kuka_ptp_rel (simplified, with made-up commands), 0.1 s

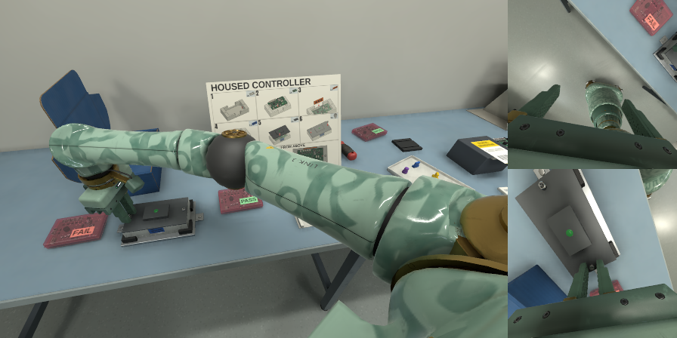R joints 88 -2 -79 45 109 -110 -145, 610 -18 56, 0 -2 -100, -72 70 -1, 16. L joints 126 52 -101 110 147 -115 96, 456 242 242, 0 0 -100, 0 -100 0, 110. Torso joints 274. Base. Head -39 41. Camera 158 -53 496, 58 -47 -66, -63 -78 0

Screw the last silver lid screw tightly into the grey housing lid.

R: PTP_REL {A1 -0.16, A2 -0.23, A3 0.08, A4 -0.40, A5 -0.35, A6 0.13, A7 -1.53}
